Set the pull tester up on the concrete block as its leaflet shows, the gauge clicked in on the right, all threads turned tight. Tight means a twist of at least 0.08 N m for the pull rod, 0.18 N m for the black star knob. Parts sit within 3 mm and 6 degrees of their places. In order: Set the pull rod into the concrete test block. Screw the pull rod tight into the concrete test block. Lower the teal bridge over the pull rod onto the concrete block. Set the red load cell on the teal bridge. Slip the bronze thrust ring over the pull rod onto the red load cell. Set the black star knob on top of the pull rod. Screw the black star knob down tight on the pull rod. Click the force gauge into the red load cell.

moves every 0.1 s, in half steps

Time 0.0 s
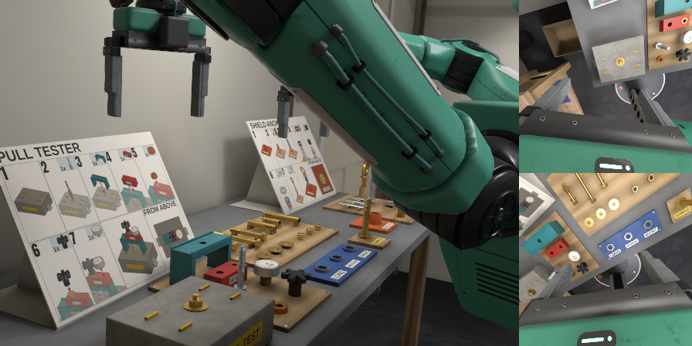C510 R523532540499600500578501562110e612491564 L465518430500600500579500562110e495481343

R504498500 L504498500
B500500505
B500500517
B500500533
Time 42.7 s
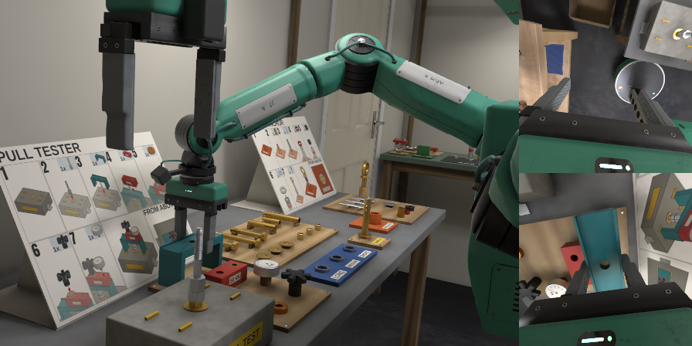C510 R471583500500600500411500545050e549492538 L478518368501600500547500588110e541481301

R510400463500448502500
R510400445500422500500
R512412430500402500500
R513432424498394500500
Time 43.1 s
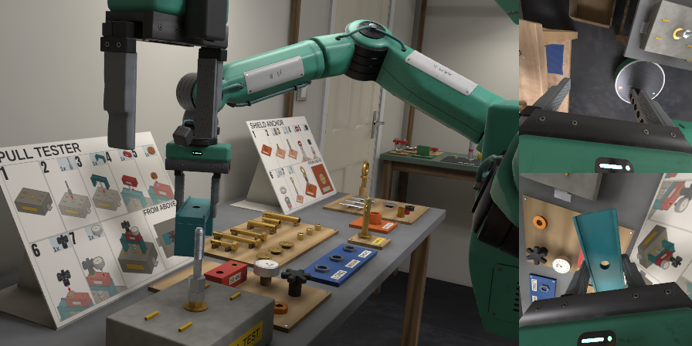C510 R472564489499600500400499493050e551486536 L479518368501600500547500588110e541481301

R513446424498392500500
R513456426500392500500e484504468
R515460424500392500500e482506464
R515464424500394500500e480510464
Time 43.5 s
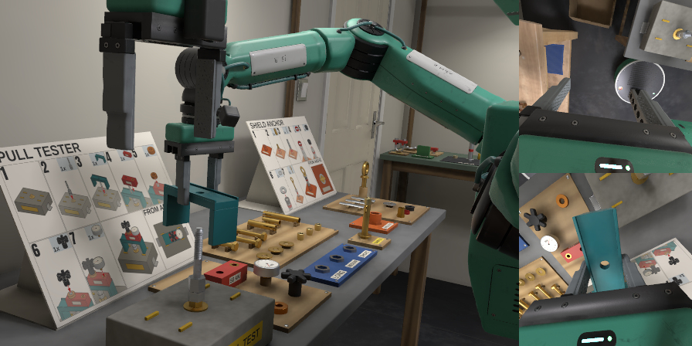C510 R475554473499600500435500424050e548486530 L478518368501600500547500588110e541481301

R513468422498390500500e477514462
R513472424498392500500e477516460
R513474426498392500500e477516456
R515480424500392500500
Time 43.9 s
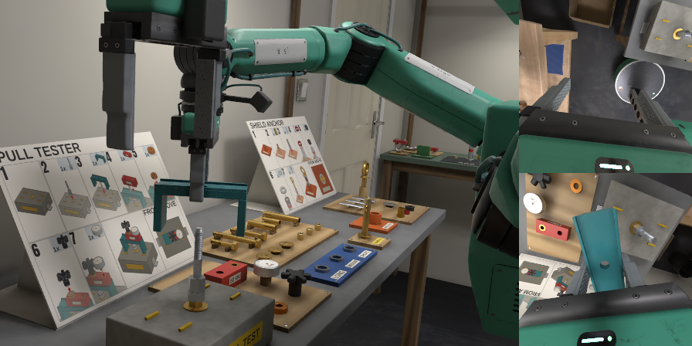C510 R477549456500600500510500400050e543489522 L478518368501600500547500588110e541481301

R515486424500392500500
R515498424498392500500
R514510430498398500500
R512528450500426500500
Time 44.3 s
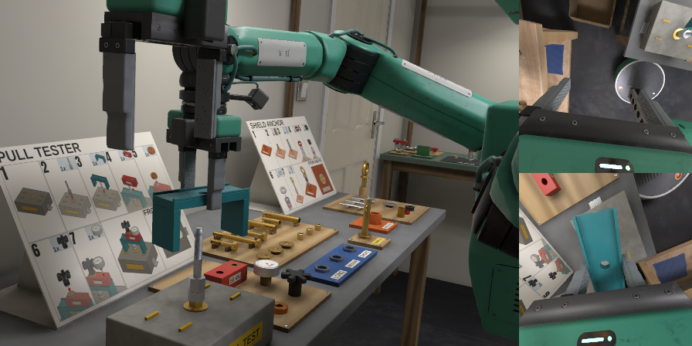C510 R479549440500600500577500436050e539494513 L478518368501600500547500588110e541481301

R507534473500458500500
R505524489498482500500
hold
R504496502
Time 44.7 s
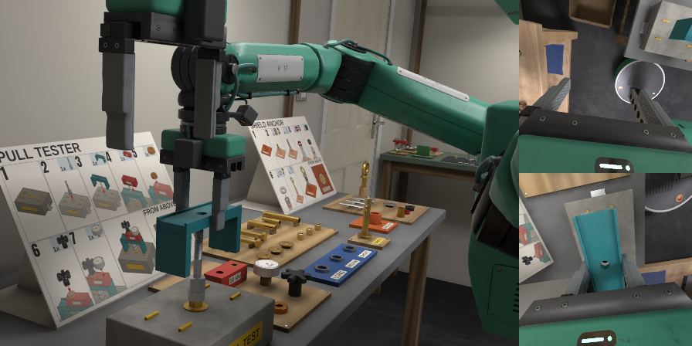C510 R479555436500600499588500452050e537498511 L478518368501600500547500588110e541480301

hold
hold
hold
R500500498
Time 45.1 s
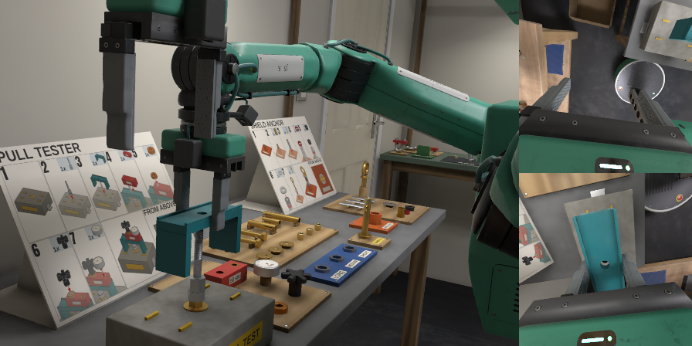C510 R479555436500600499588500452050e537498511 L478518368501600500547500588110e541480301

R499506494
R500510496
R502514500
R504522502
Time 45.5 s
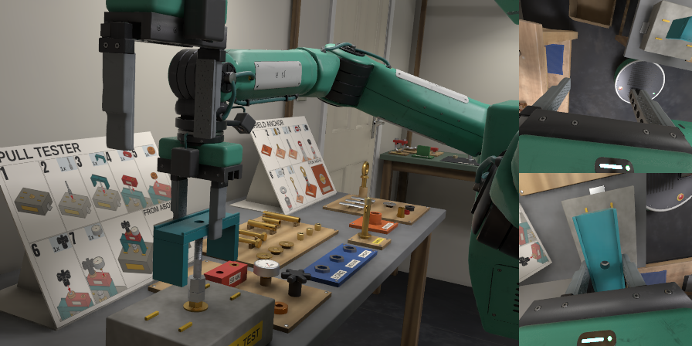C510 R478558435500600499588500452050e536499510 L478518368501600500547500588110e541480301

R504532502
R502536502
R502536502
R504536502
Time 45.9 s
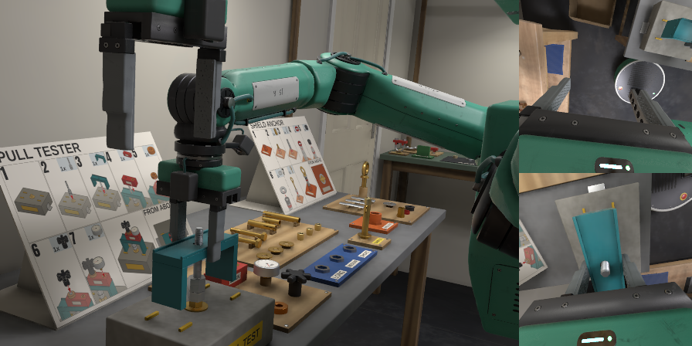C510 R478567436500600499588500452050e535503510 L478518368501600500547500588110e541480301

R504534502
R504526502
R504514500
R504504502
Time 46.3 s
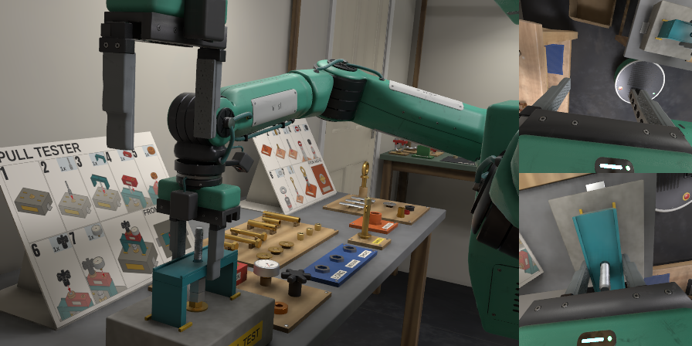C510 R478572436499600500588500452050e534506511 L478518368501600500547500588110e541480301

hold
R502500502500500500500
hold
R502502502500500500518
hold
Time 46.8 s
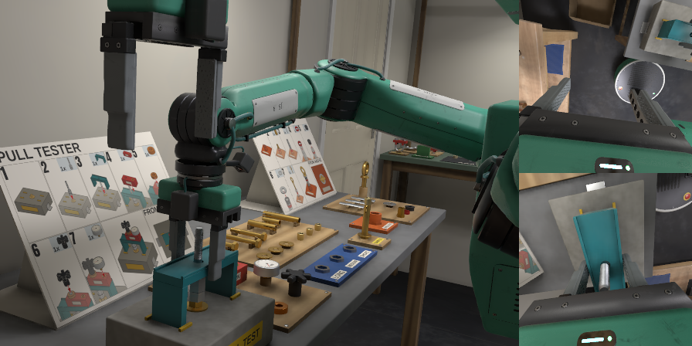C510 R478572436499600500588501452064e534506510 L479518368501600500547500588110e541480301

hold
hold
R504492500
R504474500
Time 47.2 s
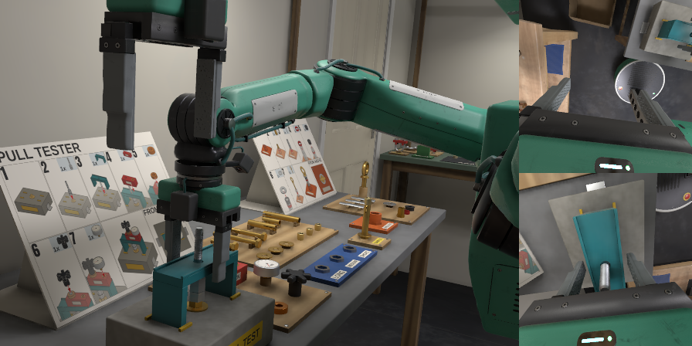C510 R478572436499600500588501452068e534507510 L478518368501600500547500588110e541480301

R504450504
R504426520e513460509
R507414539500500500492
R511442575
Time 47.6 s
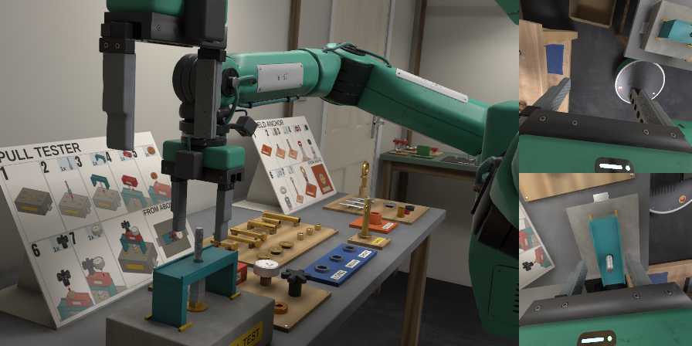C510 R479557441499600500588501452060e537499513 L479518368501600500547500588110e541481301

R514480605
R516512621
R516530619
R517542613
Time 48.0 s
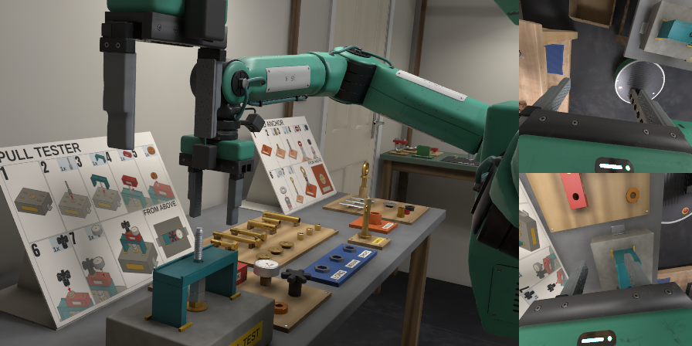C510 R482560466499600500588501452060e544499533 L478518368501600500547500588110e541481301

R517546609500498500500
R517554609
R514560605e536528570
R513568593
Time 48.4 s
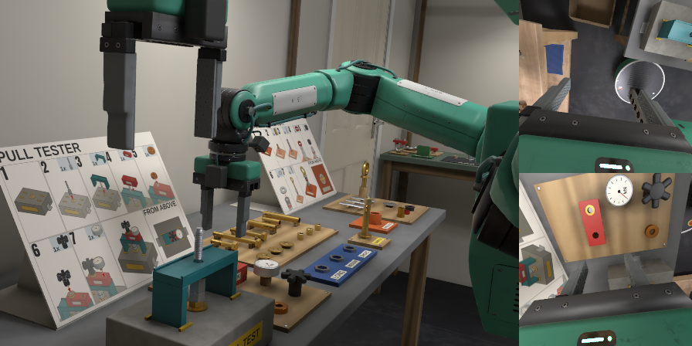C510 R485573488499600500588501453060e552505551 L479517368501600500547500588110e541481301

R511570577
R510566547
R505552526
R503528510
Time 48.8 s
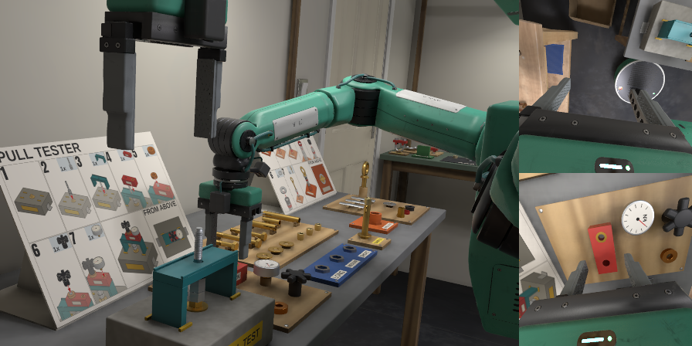C510 R487586497499600500588501453060e556512558 L478518368501600500547500588110e541481301

hold
R504498500
hold
hold
hold
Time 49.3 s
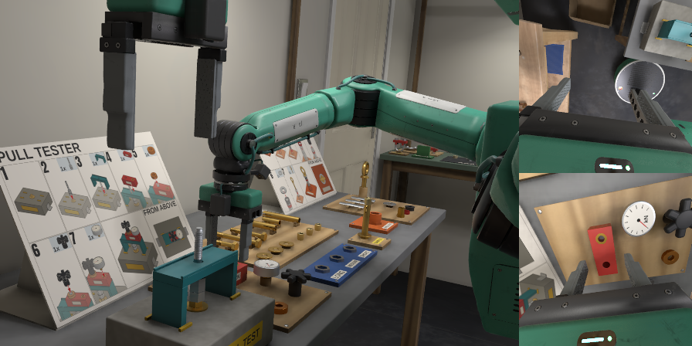C510 R487586497499600500588501453060e556513558 L479518368501600500547500588110e541481301

R500512500
R500528502
R500542502
R500542502500502502500
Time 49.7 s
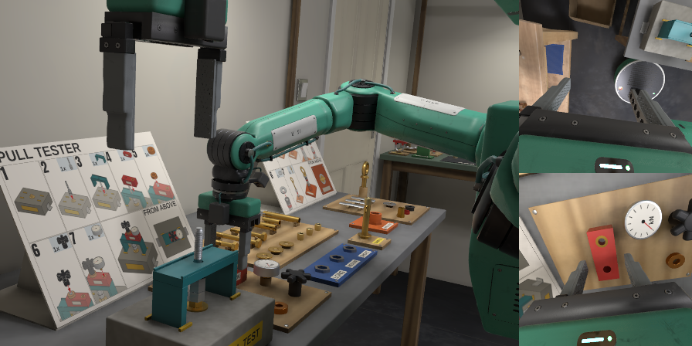C510 R486591498499600500588501453060e555516558 L478518368501600500547500588110e541481301

R502536500
R504524502
R502510502
R502502500
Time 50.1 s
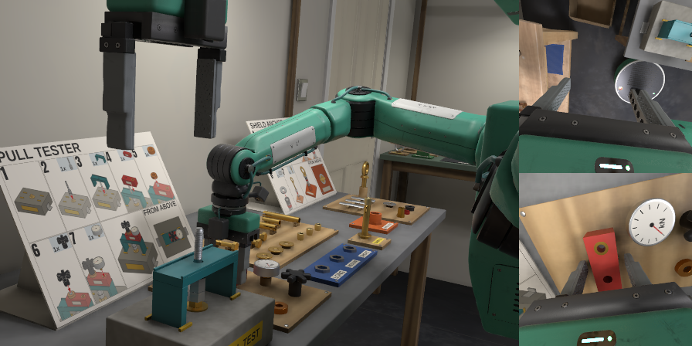C510 R486597498499600500588501452060e554519558 L478518368501600500547500588110e541481301

hold
R502498500500500500460
R502498502500500500460
R504498502500500500460
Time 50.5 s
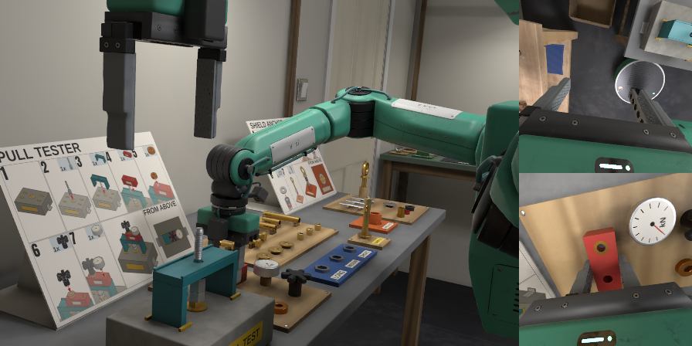C510 R486597497499600500588501452040e554519558 L478518368501600500547500588110e541481301

R504498502500500500490
R502498502500500500490
R502498502500500500490
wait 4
R502472500
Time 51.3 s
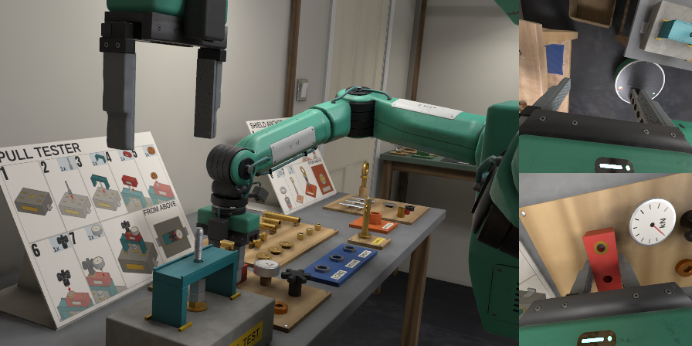C510 R486597498499600500588501452040e554519558 L478518368501600500547500588110e541481301

R502442498
R501408490
R502386482e502438486
R500376468
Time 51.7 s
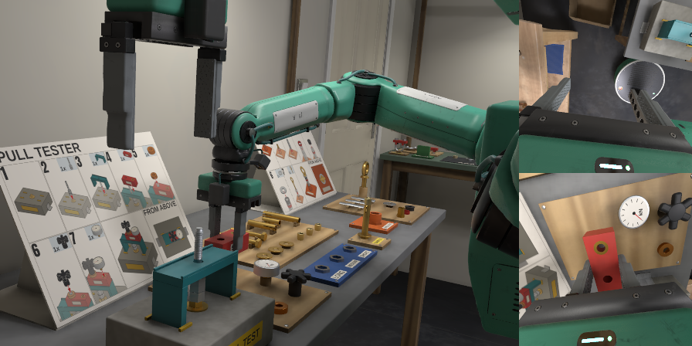C510 R486578495499600500588501452040e555510557 L478517368501600500547500588110e541481301

R499380454
R497390436
R497402422
R497418406
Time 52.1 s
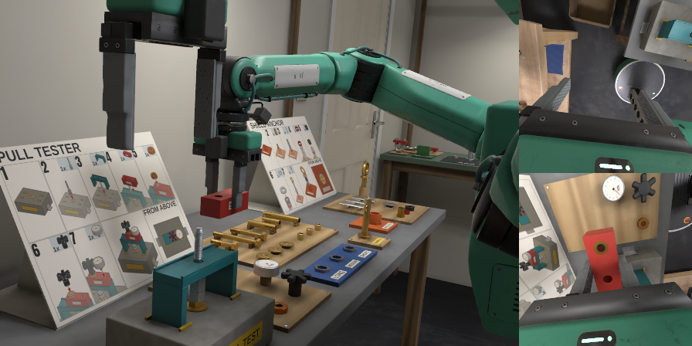C510 R485556480499600500588501452040e552498548 L478518368501600500547500588110e541481301

R496434394
R494450384
R494462382e464478401
R497480386e468486401
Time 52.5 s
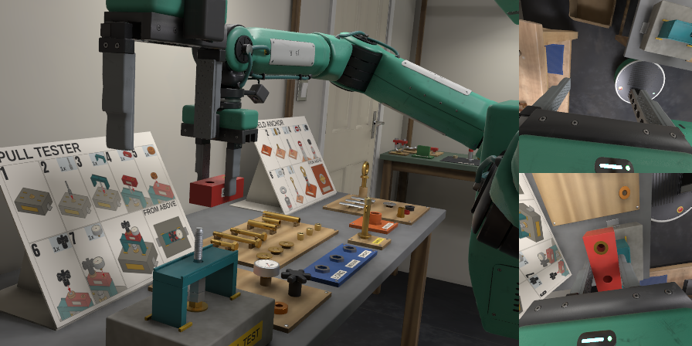C510 R483547455499600500588501452040e544492529 L478518368501600500547500588110e541481301

R498492394
R499510426
R499520458
R500518486
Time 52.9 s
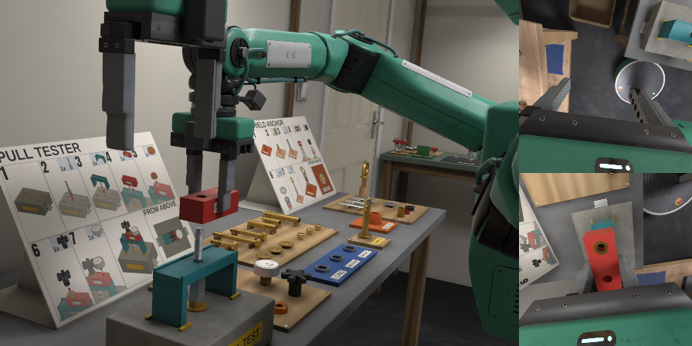C510 R482550441499600500588501452040e540493515 L478518368501600500547500588110e541481301

hold
R504496502
hold
R504496500
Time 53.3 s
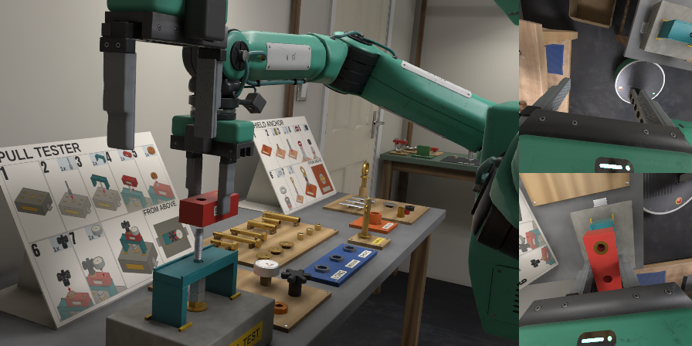C510 R482550441499600500588501452040e539493515 L479518368501600500547500588110e541481301

hold
R502500502
R502502502
R504508502
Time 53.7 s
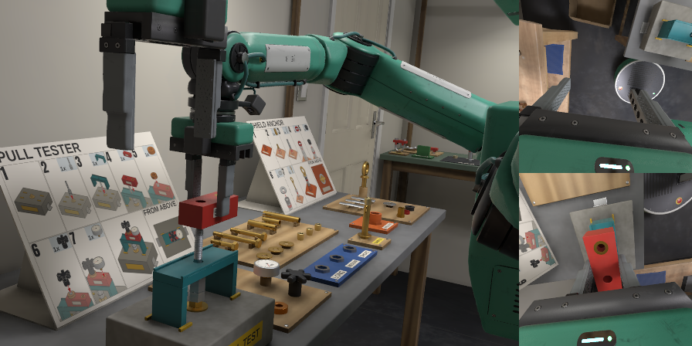C510 R481551441499600500588501452040e539494515 L478518368501600500547500588110e541481301

R504512502
R504520502
R502532502
R502542502
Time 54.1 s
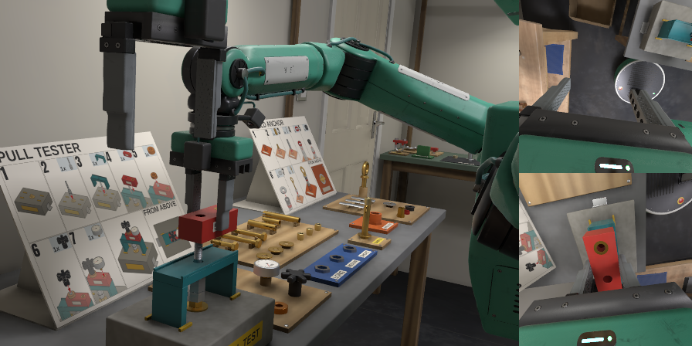C510 R481557441499600500588501452040e538496516 L478518368501600500547500588110e541481301

R504544500
R504536500
R504524502
R502510502500502500500
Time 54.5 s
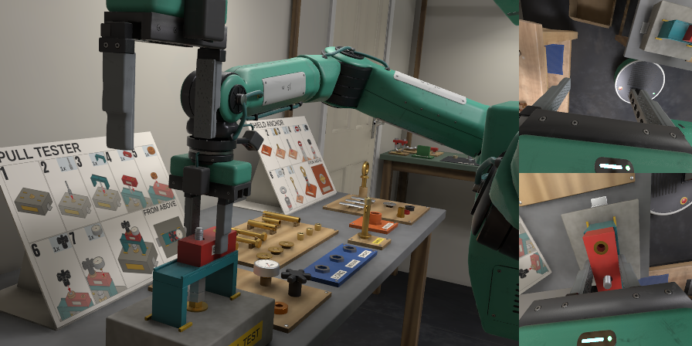C510 R482565441499600500588501452040e537500516 L478518368501600500547500588110e541481301

R504502502
hold
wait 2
R502500500500500500518
hold
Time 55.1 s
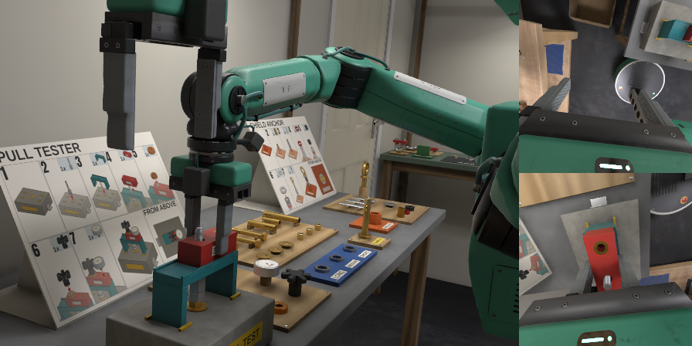C510 R482565441499600500587501451040e537500516 L479518368501600500547500588110e541481301

hold
hold
R504486502
R504464502
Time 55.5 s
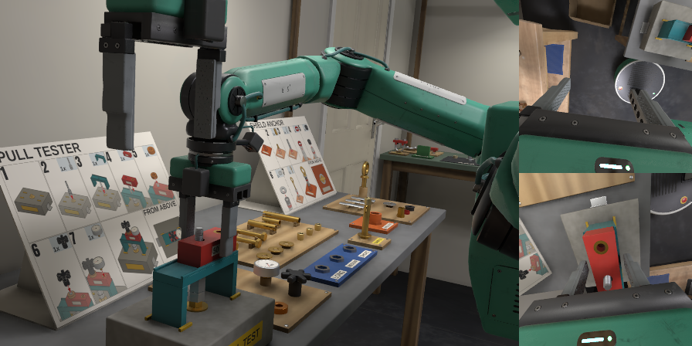C510 R482564441499600500587501451058e537500516 L478518368501600500547500588110e541481301

R511440511500490500500
R523424525500472500500
R544440547500450500493
R567480571500426500500
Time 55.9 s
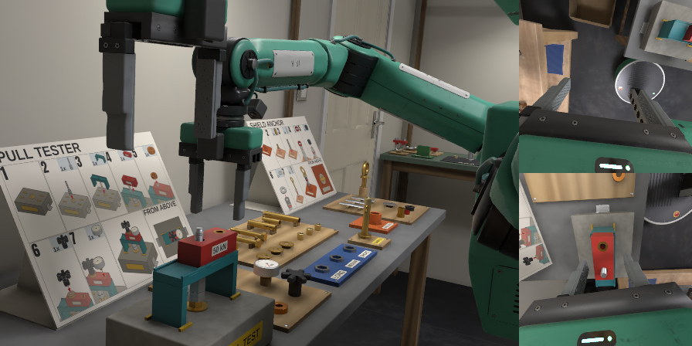C510 R486551446499600500595501470056e541495522 L478518368501600500547500588110e541481301

R576520584500414500500e532516601
R576542586500410500500
R573560576500416498500
R564576567502426498500
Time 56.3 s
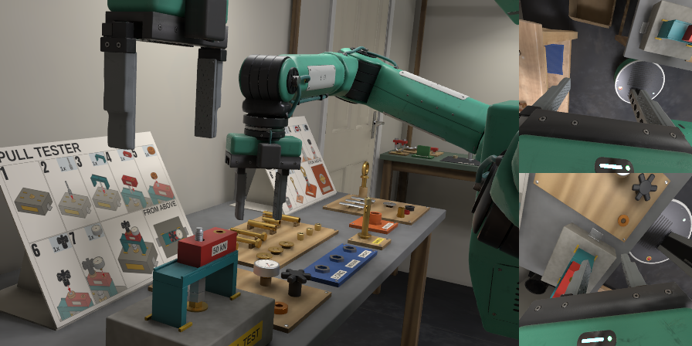C510 R502559462498600499595502531051e549500544 L479517368501600500547500588110e541481301

R555590556502440500500
R541600541500456500500
R527594525500472498500
R516578512500486498500e499542512
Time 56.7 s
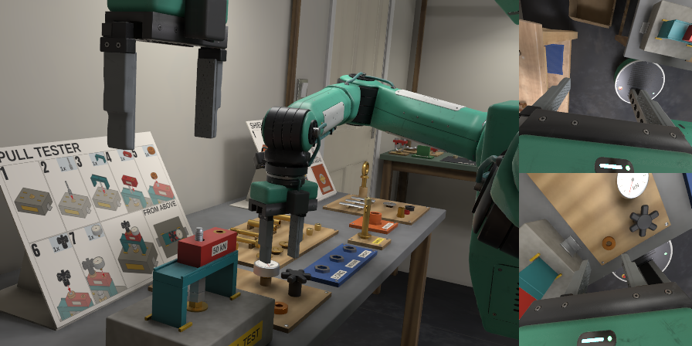C510 R510579471499600500579501562051e552513554 L479517368501600500547500588110e541481301

R507550505500494500500e498522504
R504522502
hold
R502498502
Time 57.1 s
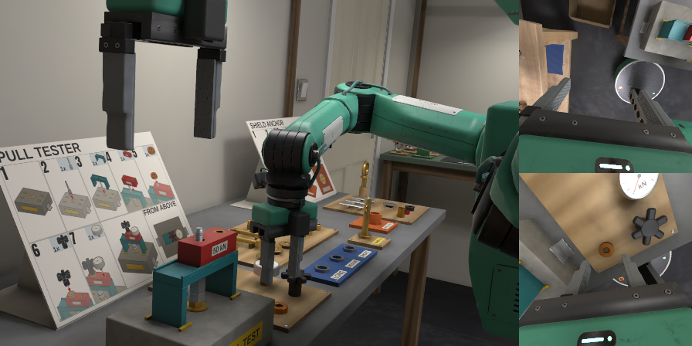C510 R511586472499600500577501564051e552516555 L479518368501600500547500588110e541481301

R502498502
R502508502
R504524502
R504540502
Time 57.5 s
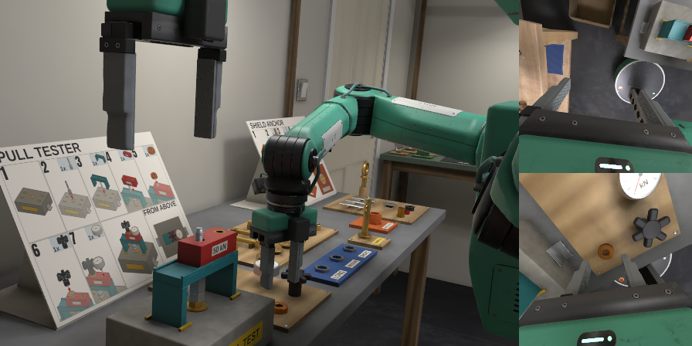C510 R511590472499600500577501564051e552517555 L478518368501600500547500588110e541481301

R504552502
R504550502
R502538500
R502522500
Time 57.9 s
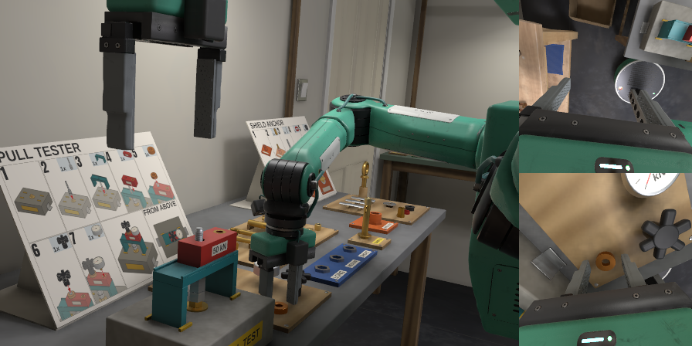C510 R511599472499600500577501564051e551523554 L478518368501600500547500588110e541481301

hold
hold
R502498502500500500460
R502498502500500500460
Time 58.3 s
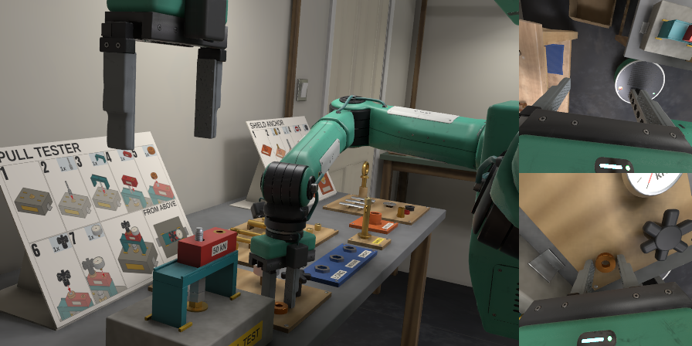C510 R511600472499600500577501564031e551524554 L479518368501600500547500588110e541481301

R502498500500500500462
hold
hold
hold
R502474502
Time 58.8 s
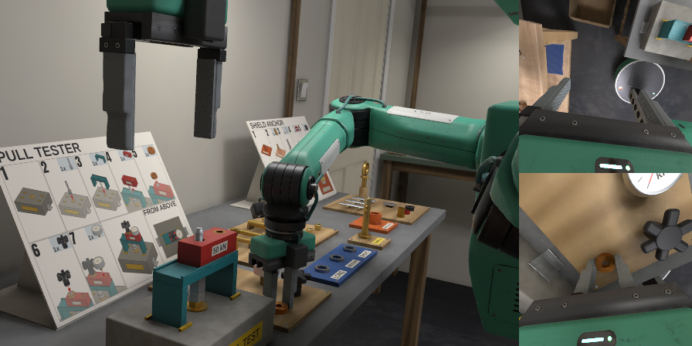C510 R511600472499600500577501564031e551524554 L478518368501600500547500588110e541481301

R502448500
R498418496
R493400491
R486388484e498440482
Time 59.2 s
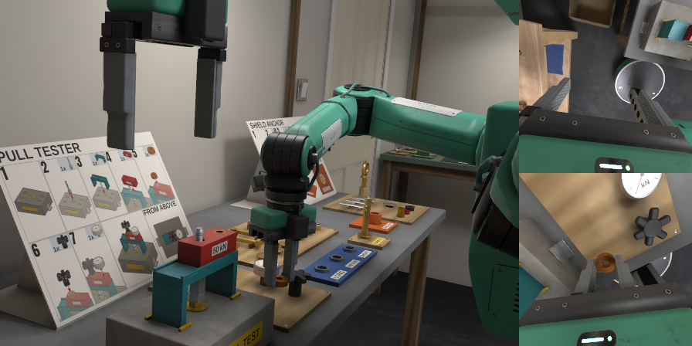C510 R510585471499600500577501564031e552516554 L479518368501600500547500588110e541481301

R479388476e493438471
R470392463
R460400452
R451414439
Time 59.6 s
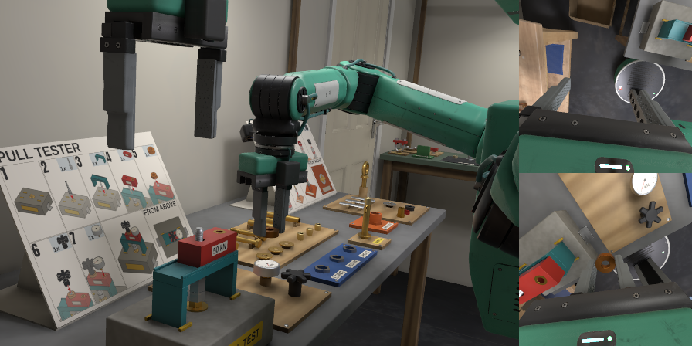C510 R503562464499600500577501564031e549504545 L479518368501600500547500588110e541481301

R442430432
R435444423
R432458419500502502500
R432476419
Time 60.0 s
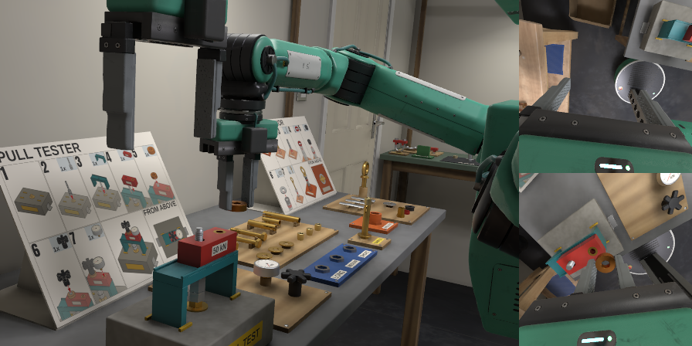C510 R489550448500600500577500564031e541499526 L478518368501600500547500588110e541481301

R439494429
R458514451
R477524475
R493518493
